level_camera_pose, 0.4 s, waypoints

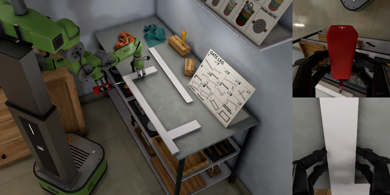R -66 1449 1583, 2 100 1, 44 0 -90, 52, tips 20 -34 145, 18 34 145, -18 35 145, -18 -34 145. L -303 1449 1450, 35 91 -20, -41 35 84, 34, tips 18 25 145, 18 -26 145, -18 -25 144, -18 25 145. Base. Camera 1463, -1 73 68, 100 1 0
R483862646502600501544500410052t500500500i500500500m500500500r500500500 L424862613535591480459535584034t500500500i500500500m500500500r500500500 B500500500

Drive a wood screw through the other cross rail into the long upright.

R481864644500600500544500410038t498549474i500436456m500436456r500563456 L428860614537591481459534585019t500455471i500559453m500558454r500441453
